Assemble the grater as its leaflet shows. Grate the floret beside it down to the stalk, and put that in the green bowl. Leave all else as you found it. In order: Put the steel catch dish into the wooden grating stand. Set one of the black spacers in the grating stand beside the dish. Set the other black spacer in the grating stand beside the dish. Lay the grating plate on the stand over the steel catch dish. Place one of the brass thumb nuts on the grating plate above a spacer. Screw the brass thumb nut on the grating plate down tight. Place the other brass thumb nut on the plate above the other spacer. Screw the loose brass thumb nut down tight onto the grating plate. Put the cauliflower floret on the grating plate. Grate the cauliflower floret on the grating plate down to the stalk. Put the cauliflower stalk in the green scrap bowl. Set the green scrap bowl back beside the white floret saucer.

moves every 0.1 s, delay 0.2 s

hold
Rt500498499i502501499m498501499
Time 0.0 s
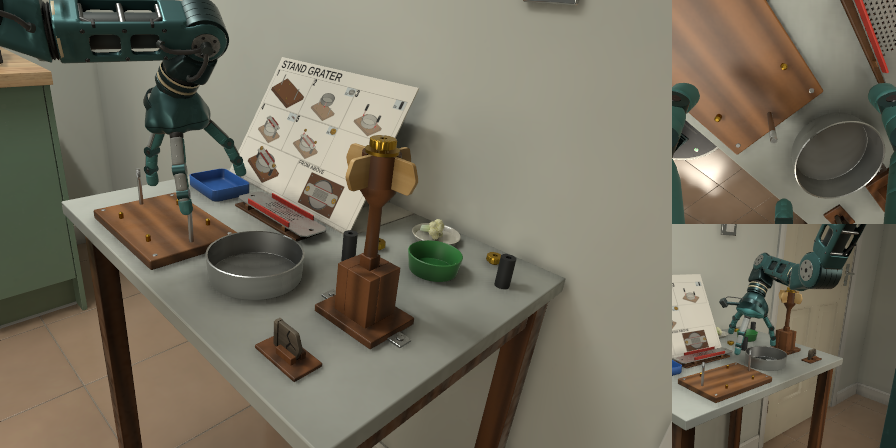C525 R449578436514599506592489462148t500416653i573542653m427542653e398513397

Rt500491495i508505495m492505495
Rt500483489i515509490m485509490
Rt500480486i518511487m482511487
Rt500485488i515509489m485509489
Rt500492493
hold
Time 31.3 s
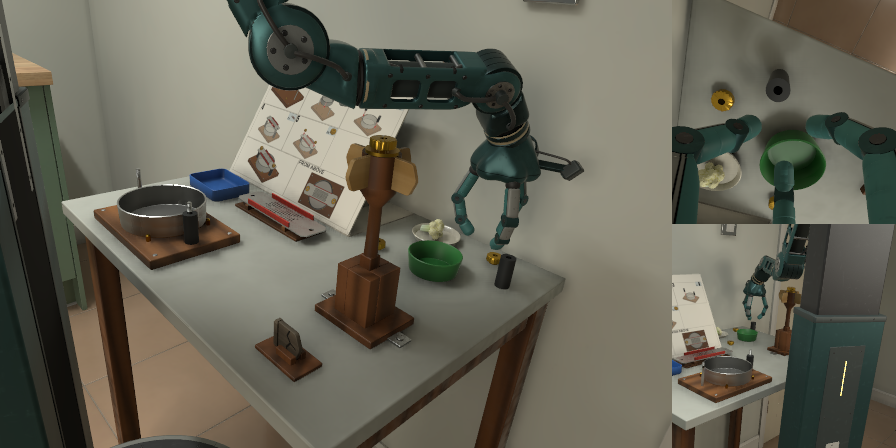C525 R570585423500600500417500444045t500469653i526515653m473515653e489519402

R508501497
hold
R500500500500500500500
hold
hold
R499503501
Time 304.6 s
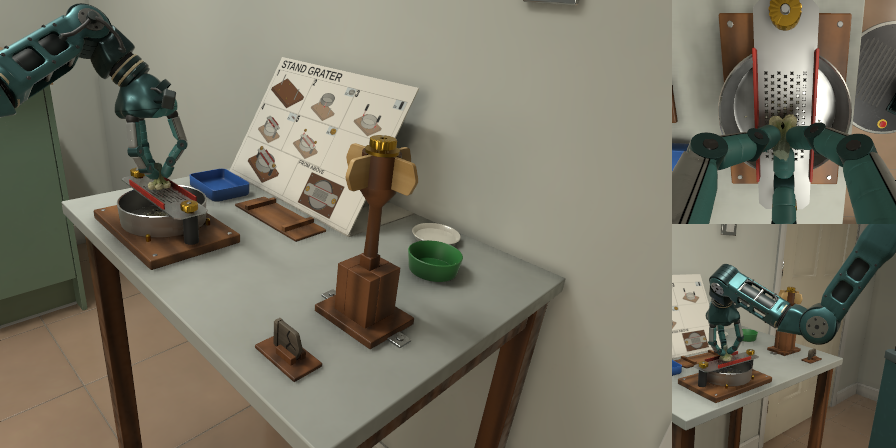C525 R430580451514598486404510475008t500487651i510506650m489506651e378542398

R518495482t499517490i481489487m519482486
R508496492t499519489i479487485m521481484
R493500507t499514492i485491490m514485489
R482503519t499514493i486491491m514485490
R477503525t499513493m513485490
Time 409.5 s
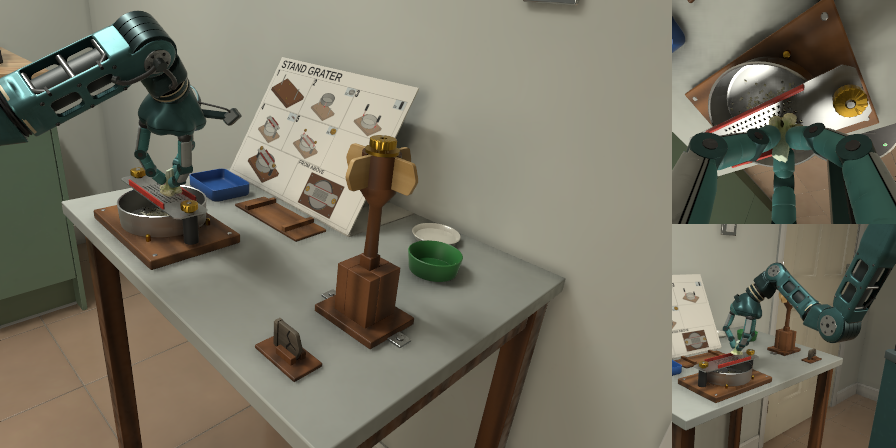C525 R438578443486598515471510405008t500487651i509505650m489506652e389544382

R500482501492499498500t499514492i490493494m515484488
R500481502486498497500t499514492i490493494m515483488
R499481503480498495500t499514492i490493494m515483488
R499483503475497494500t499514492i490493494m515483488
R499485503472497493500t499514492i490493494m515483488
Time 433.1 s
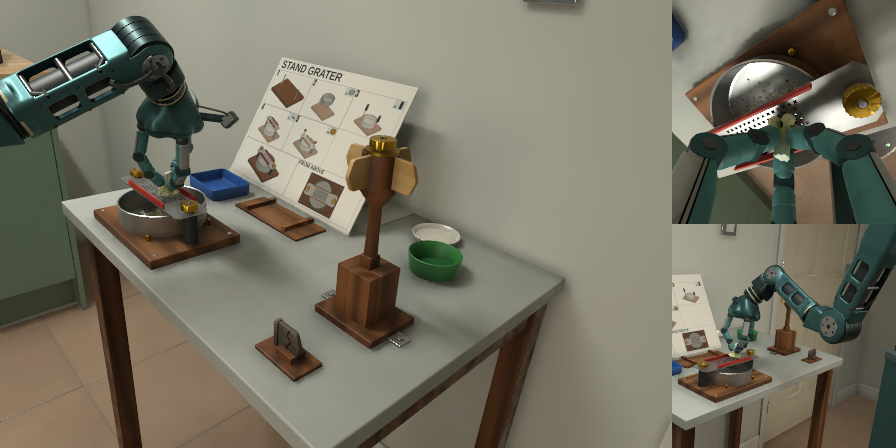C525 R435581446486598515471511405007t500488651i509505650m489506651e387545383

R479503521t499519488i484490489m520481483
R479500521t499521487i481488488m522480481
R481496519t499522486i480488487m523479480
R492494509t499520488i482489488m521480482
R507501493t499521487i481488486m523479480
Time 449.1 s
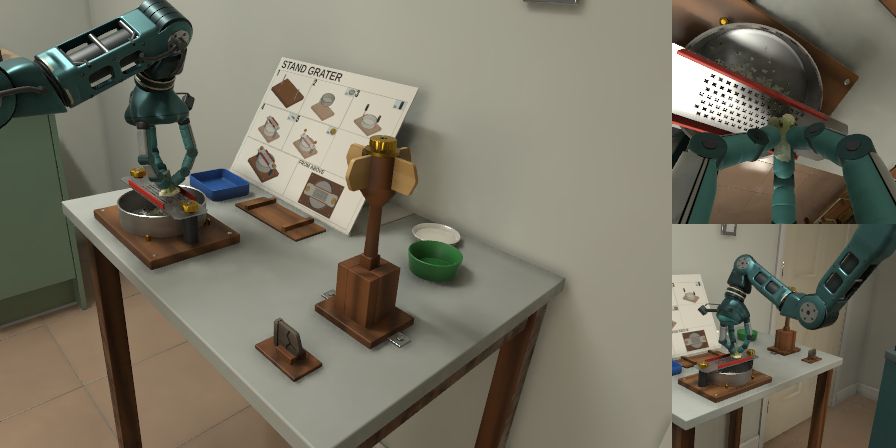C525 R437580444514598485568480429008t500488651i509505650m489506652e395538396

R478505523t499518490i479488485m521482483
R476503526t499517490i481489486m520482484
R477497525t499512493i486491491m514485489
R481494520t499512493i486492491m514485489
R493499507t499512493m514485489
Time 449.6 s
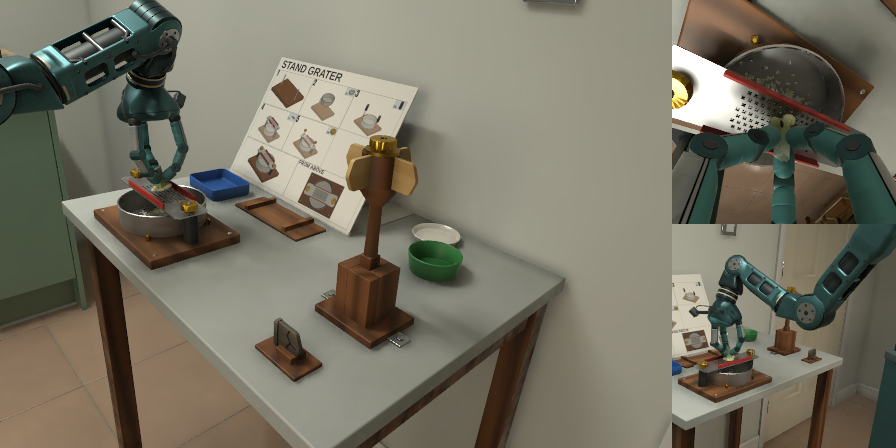C525 R428580453514598485568479429007t500488651i509505650m489506651e392538400

R506505494t499513494i486491491m515485489
R515506484t499513493m515485488
R518503480t499513493i485491490m515485488
R520502478t499514493i484490489m516484488
R520503477t499514492i481489486m519483485
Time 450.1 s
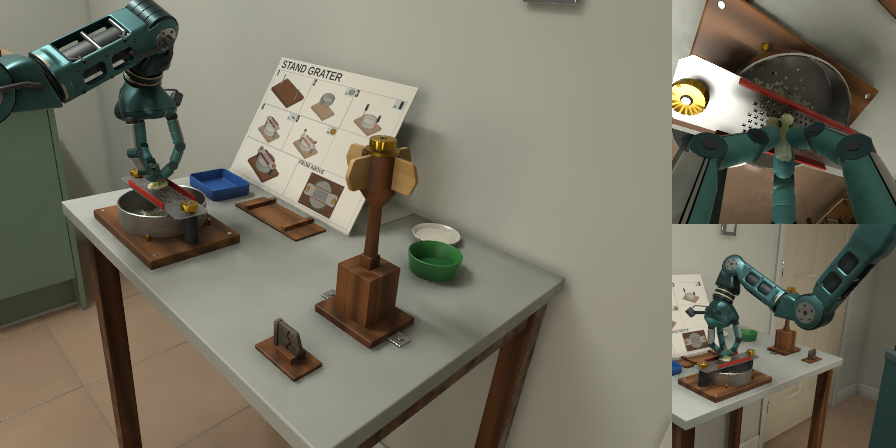C525 R429581452514598485568480429008t500488651i510506651m489506652e392538400

R519497481t499514493i484490489m516484488
R514495485t499515492i481489486m519483485
R502498499t499514492i483489487m518483486
R487504513t499516491i481489486m519483484
R478505523t499518489i479487484m522481482
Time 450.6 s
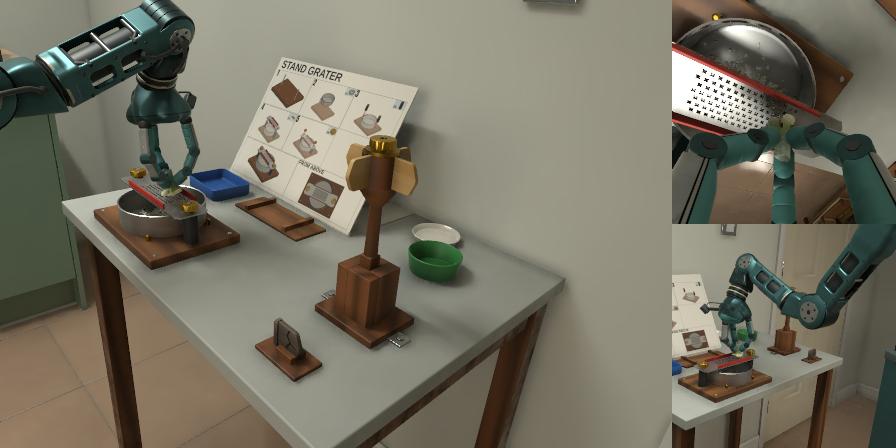C525 R438579443514598485568480429007t500488651i509505650m489506651e396538396

R476501526t499513493i485491490m516484488
R478496525t499513493i484490490m516484488
R480493521t499514493m516484488
R487494512t499514493i484490489m516484487
Rt499514493i484490489m516484488
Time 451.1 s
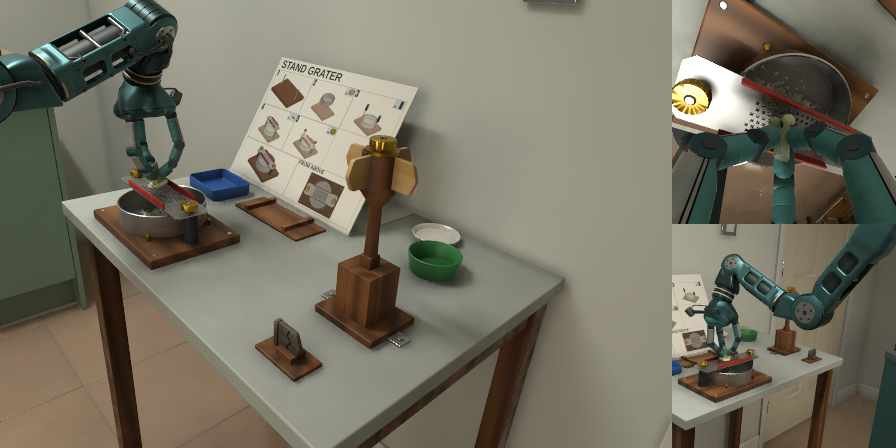C525 R426579455514598485568479429007t500488651i509505650m489506652e391537401

R500500501t499513493i485491490m516485488
Rt499513493m515485488
Rt499512494i486491491m515485489
R501501499t499512494i486492491m514486490
R505504494t499512494i487492491m514486490
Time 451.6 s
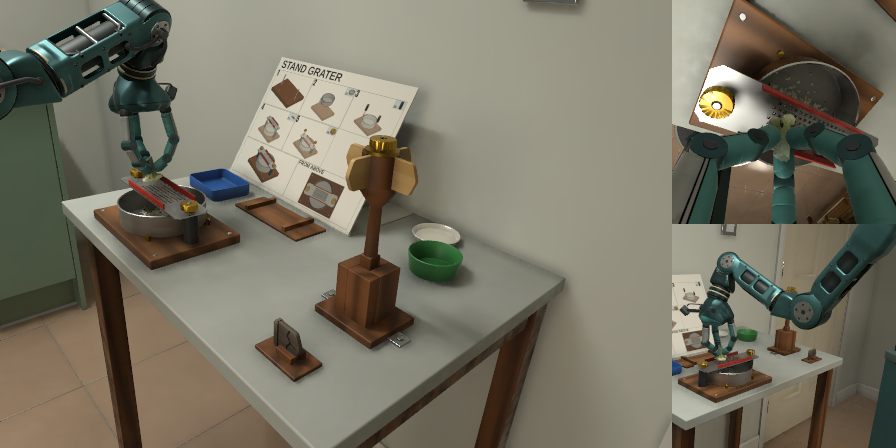C525 R425579457514598485568479429008t500488651i509505650m489506652e391537402

R511508488t499512494m514486490
R516507483t499511494i487492492m514486490
R518504480t499511494i487492492m513486490
R519502478t499512494i486491491m514485489
R520503477t499514492i482489487m518484486
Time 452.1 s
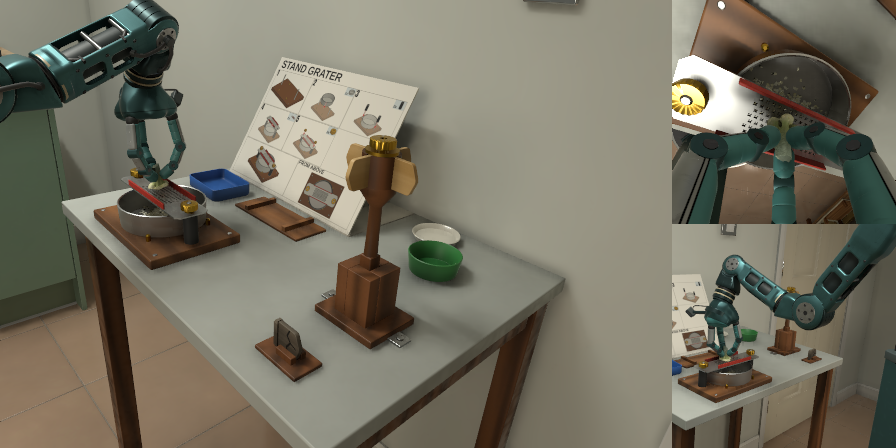C525 R429581452514598486568480429008t500488651i510506651m489507652e392538400

R519498481t499513494i484490489m516485488
R514495485t499514493i481489487m519483486
R501498499t499517490i478487483m522482482
R487503513t499518489i478487483m523481481
R478505522t499518490i479487484m521482483
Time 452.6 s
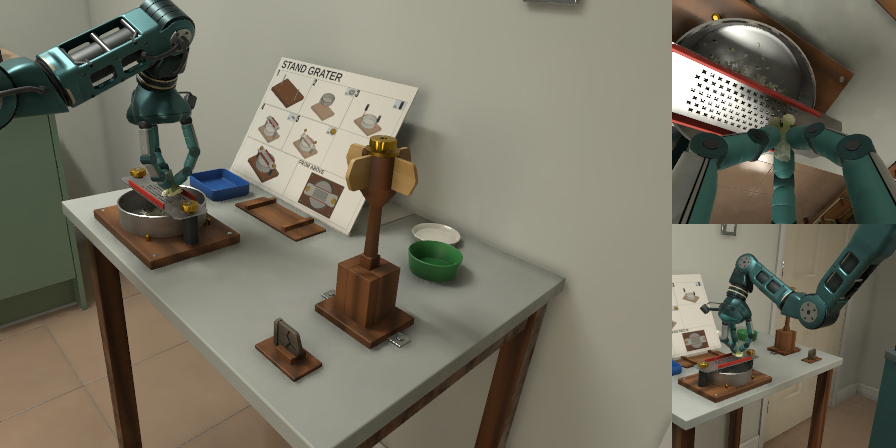C525 R438579443514598485568480429007t500488651i509505650m489506652e396538396

R476503526t499515492i482489488m518483486
R477497525t499512494i486491491m515485489
R481494521t499512494m515485489
R493499507t499512493m514485489
R506506494t499512493i486492491m514486489
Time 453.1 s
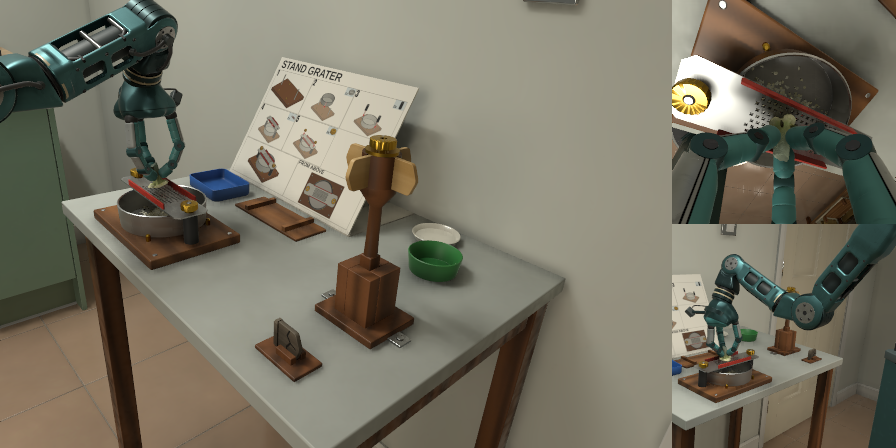C525 R426580455514598485568479429008t500487651i509505650m489506652e391537401

R515507484t499512494m514486490
R518503480t499512494m514486490
R520502477t499513493i484490489m516485488
R520502478t499515491i481489486m519483485
R519498480t499517491i479488485m521482483
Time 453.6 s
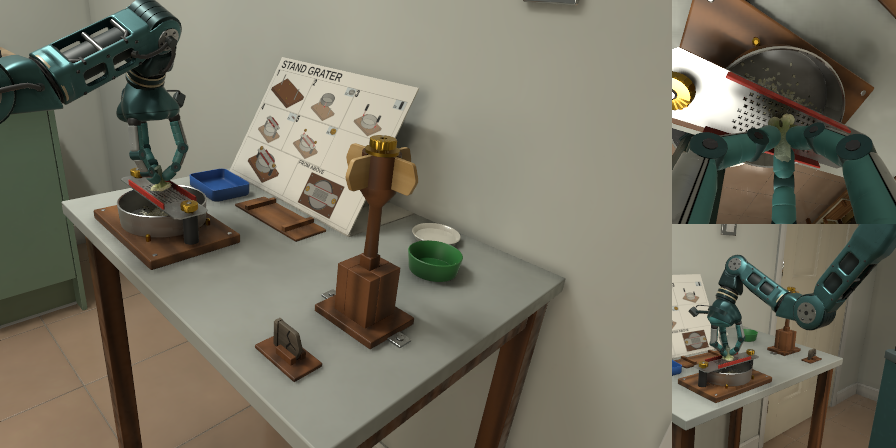C525 R432581449514598486568480429008t500488651i509505650m489506652e393538398

R514495484t499518490i477487483m523481481
R501498499t499516491i480488485m521482483
R487504513t499518490i478487483m523481481
R479505523t499517491i479488485m521482483
R477501525t499512494i484491490m516485488
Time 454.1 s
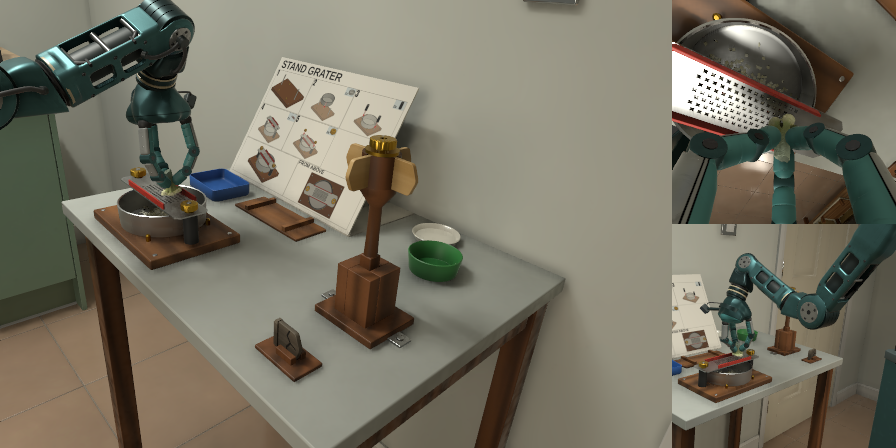C525 R436580444514598485568480429007t500488651i509505650m489506652e395538396

R477496524t499512494m516485488
R480496521t499515492i483490488m517484487
R492501508t499516491i481489487m520483485
R506506495t499511493i487492491m514486489
R515507484t499511494i487492492m514486490
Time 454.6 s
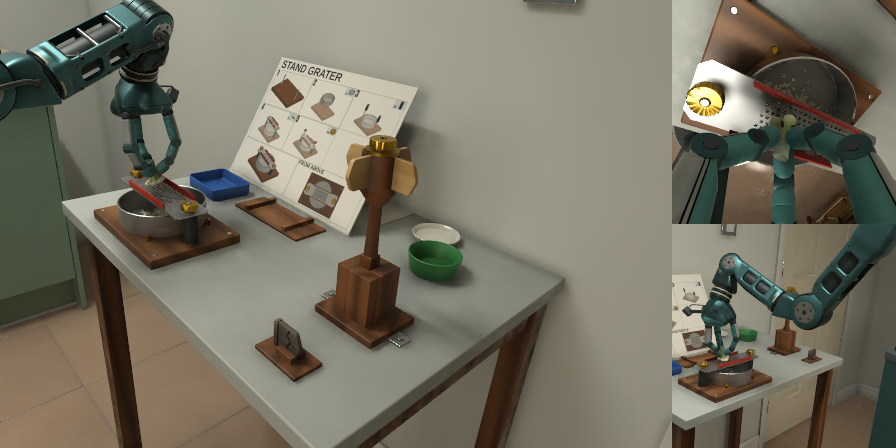C525 R426579456515598485568479430007t500488651i509505650m489506652e391537401

R519503480t499511494m514486490
R520503477t499514493i482490488m518484486
R521503477t499517491i479488484m522482482
R518499480t499519489i477486482m524481480
R514496484t499518490m524480480
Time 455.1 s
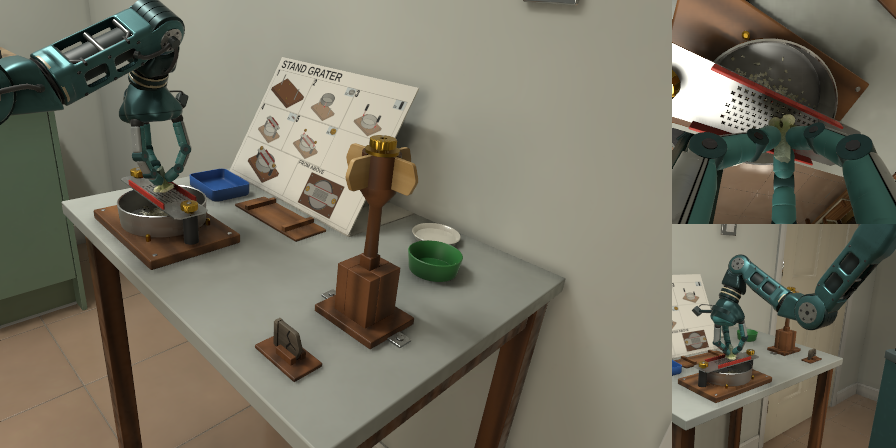C525 R433580448514598486568480429007t500488650i509505650m489506652e393538398

R502499498t499519489m525480479
R488504513t499519489m525480479
R478505523t499519489m523481481
R475503527t499520488m523481481
R477497526t499514492i484490489m517484487
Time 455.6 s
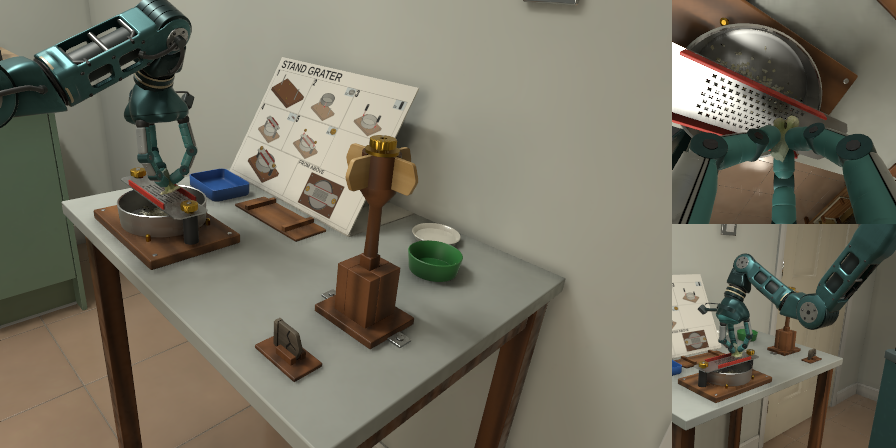C525 R433581448514598485568479429007t500488651i509505649m489506651e394538398

R481494521t499513493i486492491m515485489
R493499507t499513493m516485488
R506506493t499513493m516485488
R515507483t499512493m516485488
R518503480t499512493i486492491m516485488
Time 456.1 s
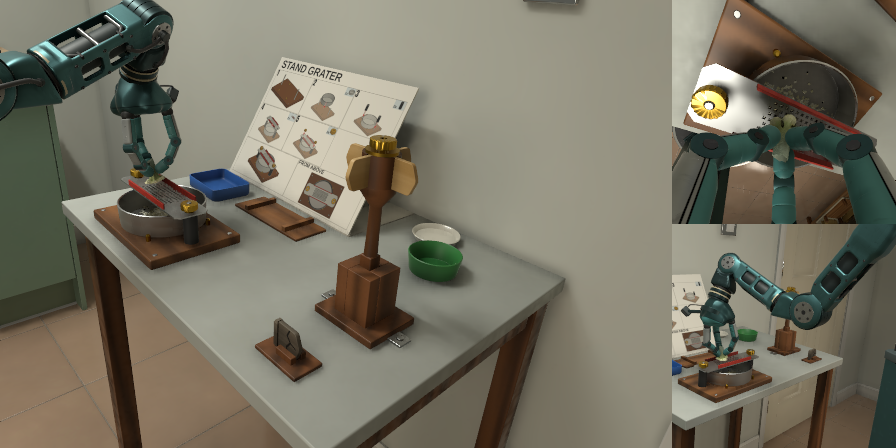C525 R426580455514598485568479429007t500488651i509505650m489506652e391537401

R520503478t499513493i484491490m517484487
R521503477t499516491i481489486m521482483
R519499479t499519490i477487483m524480480
R515496483t499519490i476486482m526480478
R502499498t499520489m526480478
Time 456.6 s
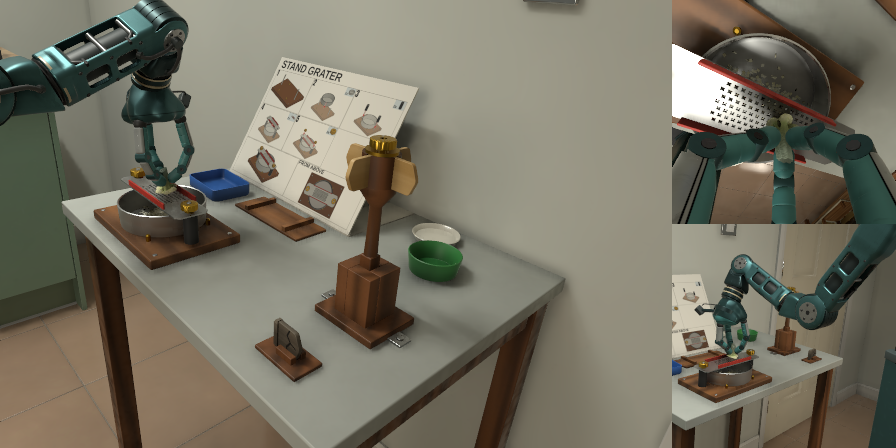C525 R435580446514598486568480429007t500488650i509505650m489506652e394538397

R487504513t499517490i479488484m523481481
R478505523t499516491i481489486m520482484
R476501525t499512493i485492490m516484487
R477496525t499512494i486492491m516485488
R479495522t499515492i484491489m519483485
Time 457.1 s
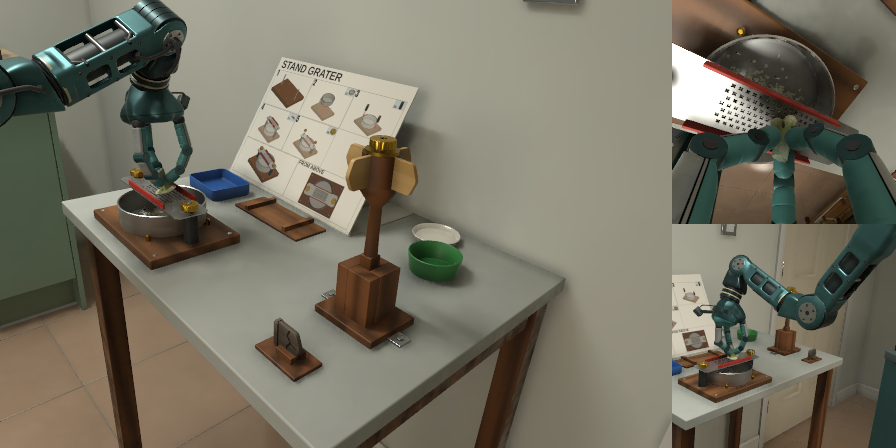C525 R431580450515598485568479429007t500488651i509505649m489507652e393538399

R488496514t499513493i485491490m518484486
Rt499513493i485492491m517484487
Rt499513493m517484487
R500499499t499513493i486492491m517484487
Rt499512493m517484487
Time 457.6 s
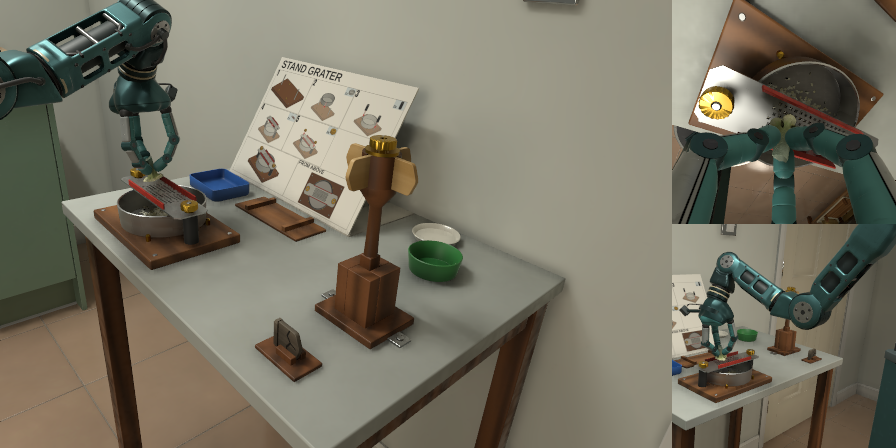C525 R425579457514598485568479429007t500488651i509505650m489506652e391537402

Rt499512493m516484487
R501501500t499512493m516484487
R505505495t499512493m517484487
R511509488t499513494i485492491m517484487
R515507483t499513493m518484486
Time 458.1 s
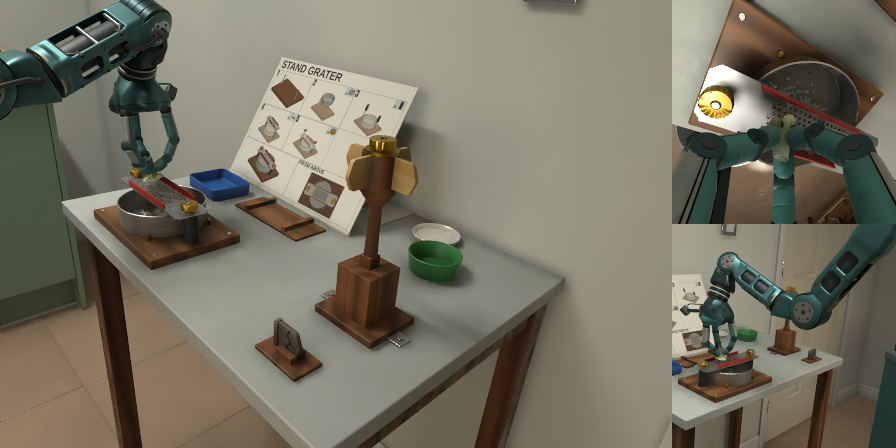C525 R425579456514598485568479429007t500488651i509505650m489506652e391537402

R518503480t499513493i485491490m518484486
R520503478t499515492i482490488m520482484
R521503477t499517490i479488485m523481481
R519499479t499520489i476487482m526480478
R515496483t499519489m526479477
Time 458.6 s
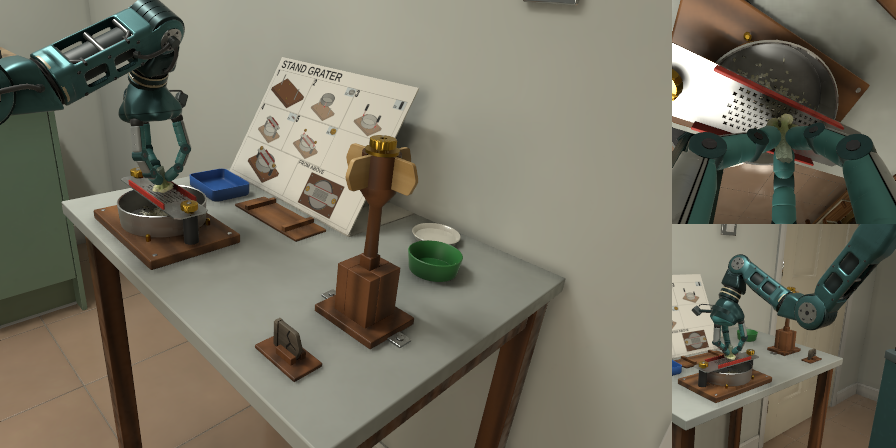C525 R434580447514598486568480429007t500488650i509505650m489507652e394538397

R501499499t499517490i479488485m524481480
R487504514t499518490i478488484m525480479
R478505523t499517490i479489485m524481480
R476501525t499513494i485492490m518483486
R477496524t499513493i485492490m518484485
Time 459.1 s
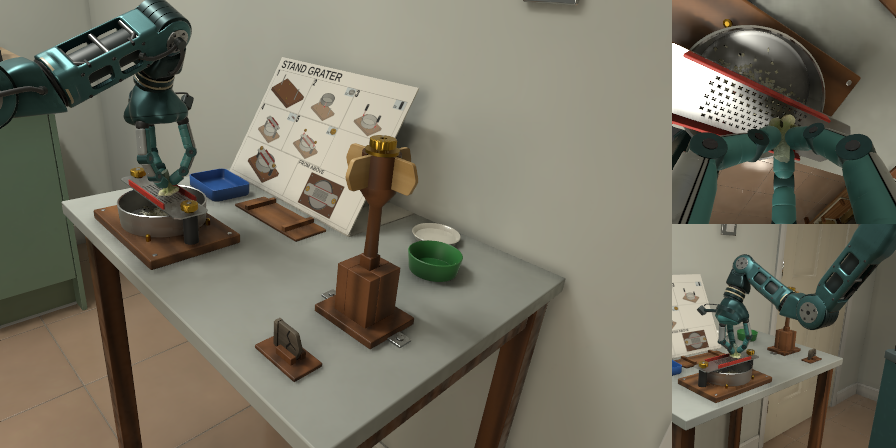C525 R434581447514598485568480429007t500488651i509505650m489506652e395538397

R480495521t499516491i482490488m521482483
R492501508t499518489i480489486m523481481
R506507494t499516491i482490488m521482483
R515507484t499512494i486493492m517484487
R519503480t499512494m517484487
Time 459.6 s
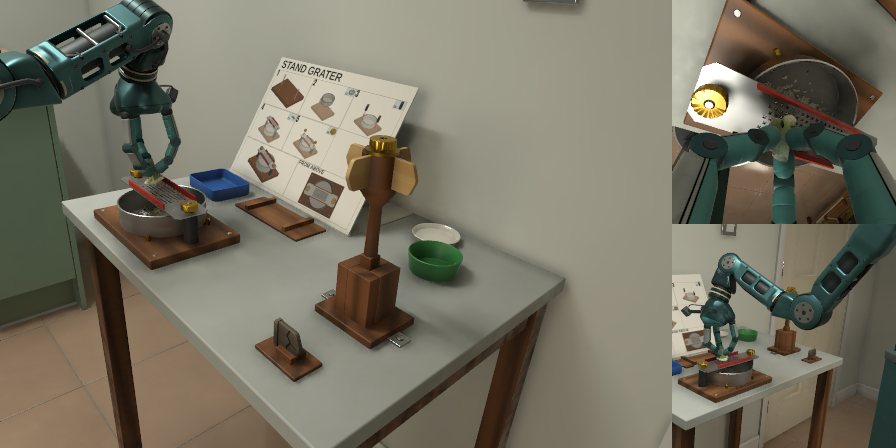C525 R426580455515598485568479430007t500488651i509505649m489506651e391537401

R520503477t499514492i483491489m520483484
R521503477t499516491i481489487m522482482
R519499479t499518490i478488485m524481480
R515496484t499519489i477487483m526480478
R502499499t499517491i480489486m523481481
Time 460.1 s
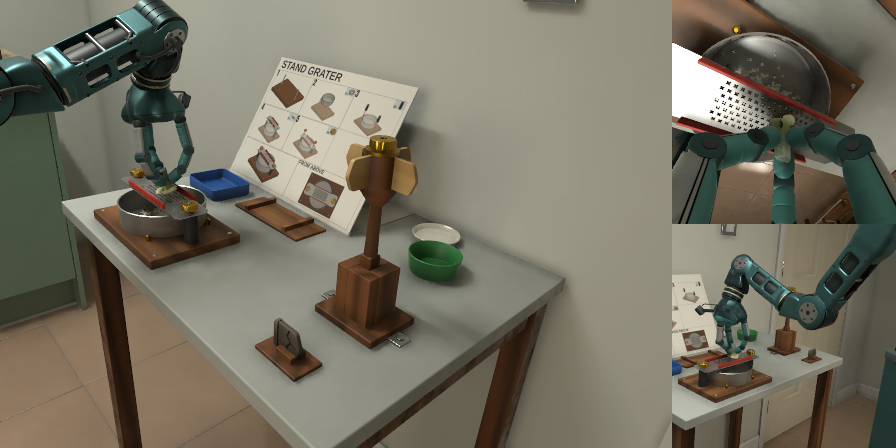C525 R435580446514598486568480429007t500488650i509505650m489506651e394538397

R487505513t499518489i478488484m525480479
R478505523t499517491i480489486m523481481
R477501525t499512494i485492491m518484486
R477496525t499514493i484492490m518484487
R479496521t499516490i482490488m520483484
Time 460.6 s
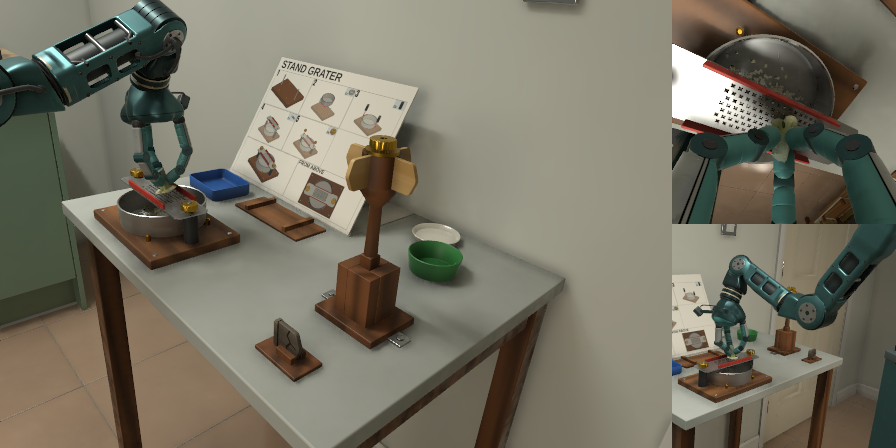C525 R432580449514598485568479429007t500488651i509505650m489506651e394538398

R492500509t499515492i484491490m519483485
R506506494t499512494i487493492m516485488
R515507483t499511494i488494493m516485488
R519503480t499511494i488494493m516485488
R520504477t499512493i485492490m518484486
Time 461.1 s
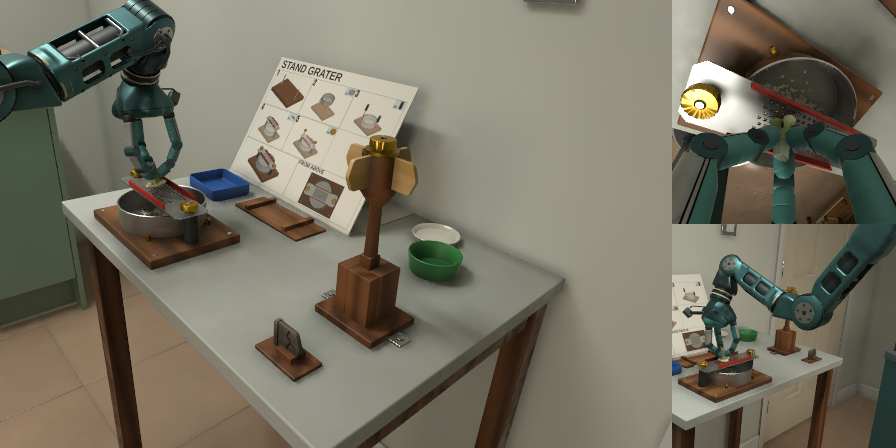C525 R427581454514598485568479429007t500488651i509505650m489506651e391538400

R521503477t499516492i481490488m521482483
R520500479t499519489i477488483m525480478
R515497484t499519489i476487482m526480477
R502499498t499520489i476487482m526480477
R487504513t499519489i477487483m526480478
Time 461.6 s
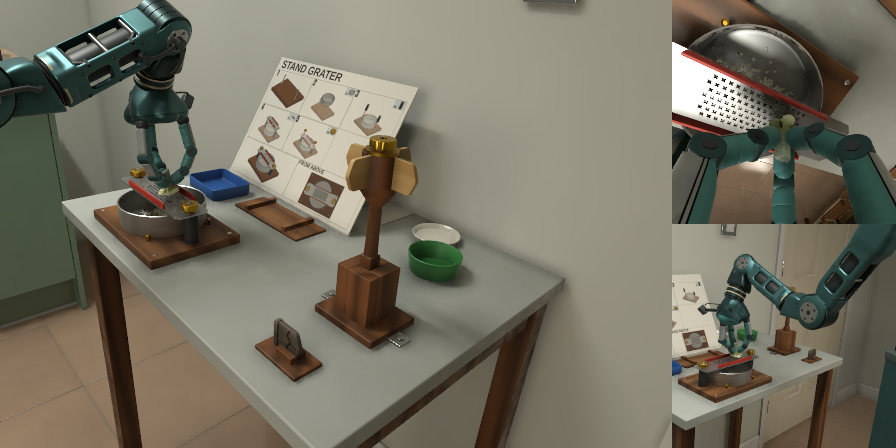C525 R436580444514598486568480429007t500488650i509505650m489506651e395538396

R478506522t499520489m525480480
R475504526t499520488i478488484m524481481
R477496526t499515491i484491489m518484486
R479495522t499515492i484492490m518484487
R492501508t499516491i482491489m520483485
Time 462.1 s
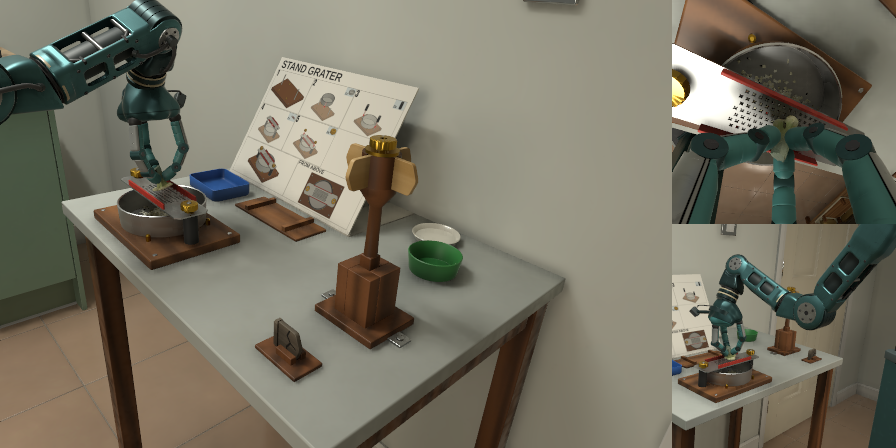C525 R430580452515598484567479429007t500488651i508505649m489506651e393538399

R506507494t499512494i487493493m516484488
R515507484t499512494i488494493m516485488
R519503480t499511494i488494493m516485488
R520504477t499512494i485492491m517484487
R521503477t499514493i483491489m520483485
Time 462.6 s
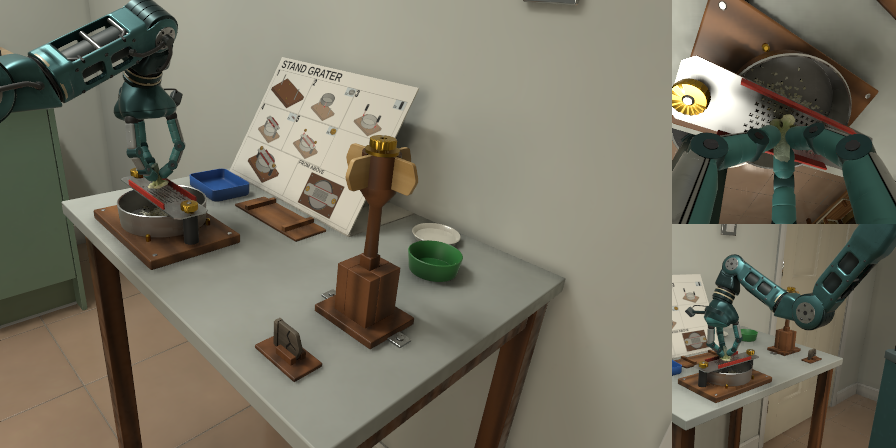C525 R429581452514598486568480429008t500488651i509505650m489506652e392538400

R519500479t499517491i479489486m523481481
R515497483t499517490i479489485m524481480
R503500497t499517490i479489485m524481480
R488504513t499515492i482491488m519483485
R478505523t499517490i480489486m521482483
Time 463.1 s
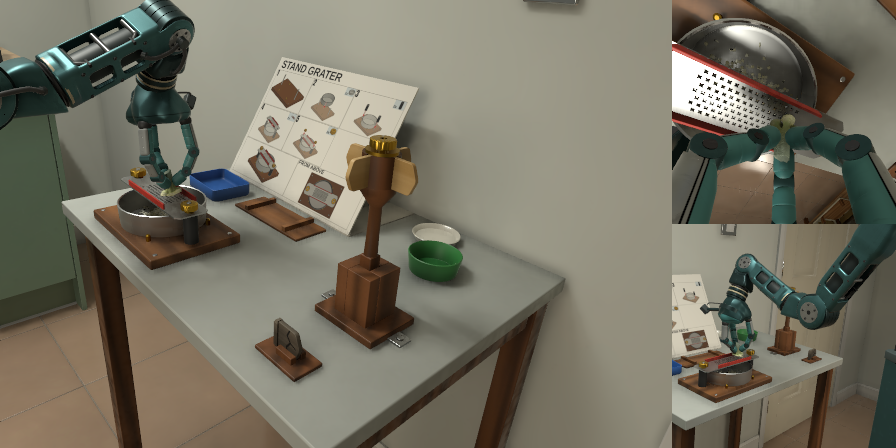C525 R438579443514598486568480429007t500488651i509505650m489506651e395538396

R476502525t499516491i483491488m521482483
R477496525t499514493i486492491m516484488
R479495522t499516491i483491489m519483485
R487496514t499515492i484492490m519483485
R495497506t499513493i486493492m517484487
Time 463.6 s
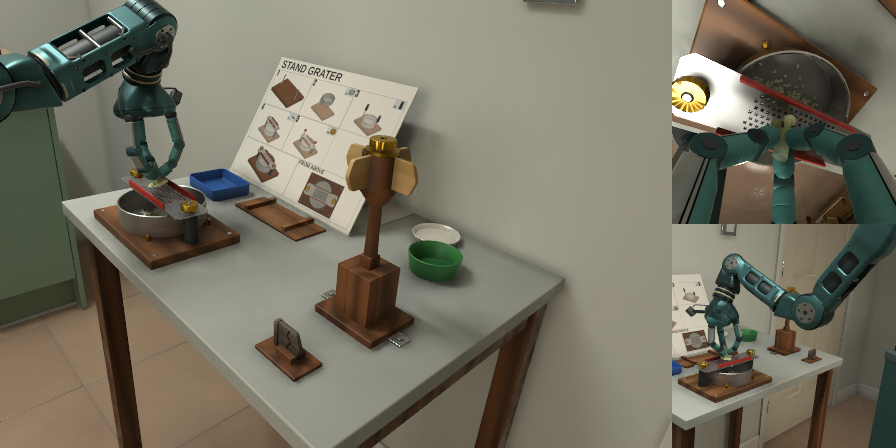C525 R426579455514598485568479430007t500488651i509505650m489506651e391537401

Rt499513493i487493492m517484487
Rt499513493m517484487
Rt499513493i487493492m516484487
Rt499513493i487493492m516484487
R503503497t499513493i487493492m516484487
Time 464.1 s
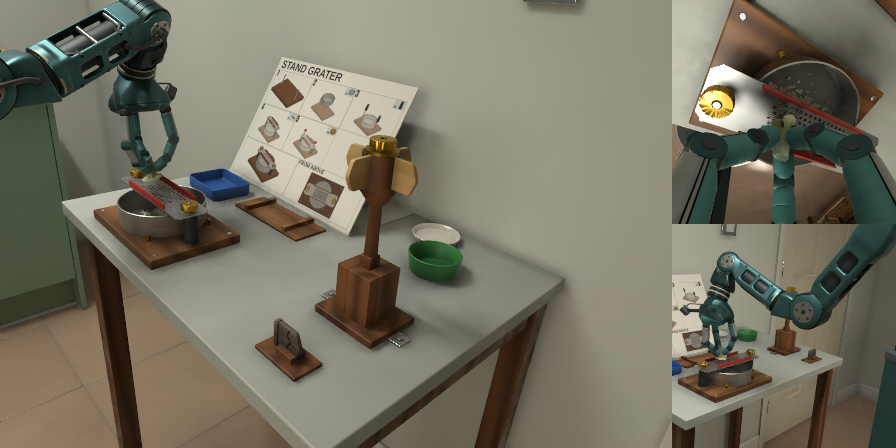C525 R425579456514598485568479429007t500487651i509505650m489506651e391537402

R508508492t499513493i487493492m516484487
R513509485t499513493i487493492m516484487
R517505481t499513493i487493492m516484487
R519503478t499513493i485492491m517484487
R521504477t499516491i482490488m521482483
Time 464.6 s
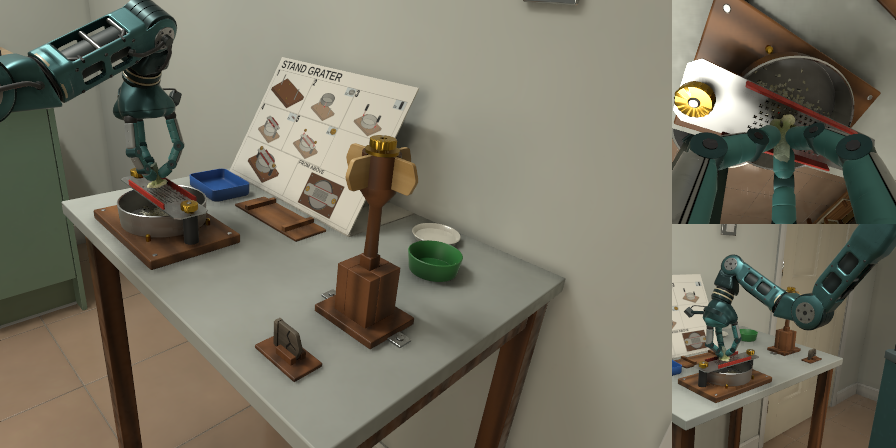C525 R428581453514598486568480429007t500488651i509505650m489506651e392538400

R520502478t499518490i478488485m524480480
R518497480t499519489i477487482m526479477
R508497491t499520488m526479477
R494502507t499520489m526480478
R481506519t499520488i477488483m526480478
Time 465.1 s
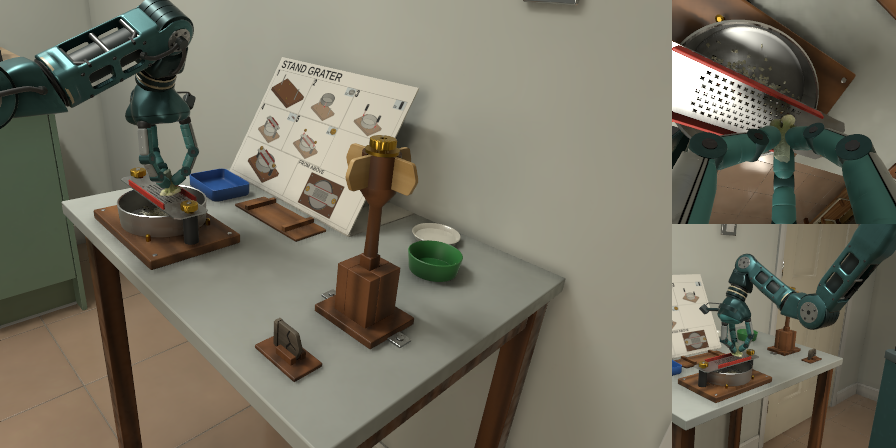C525 R437579443514598486568480429007t500488650i509505650m489506651e395538396

R476505525t499521488i478488484m524480480
R476501526t499519489i481489487m521482483
R478494524t499514492i486493492m515485488
R485497515t499516491i484492490m518483486
R499504501t499514492i486492491m518483486
